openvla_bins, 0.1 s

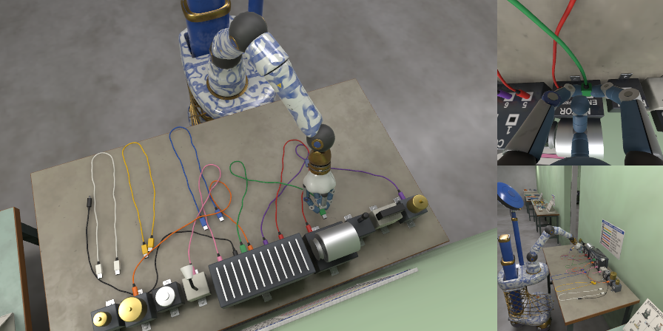R 213 133 1069, 9 82 56, 95 10 -30, 15, tips 0 -3 146, 14 18 142, 18 -10 95. Base. Camera 1086, 2 -40 -92

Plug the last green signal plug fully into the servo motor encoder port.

129 132 128 128 128 128 0 128 128 128 128 128 128 128 128 128 128 128 128
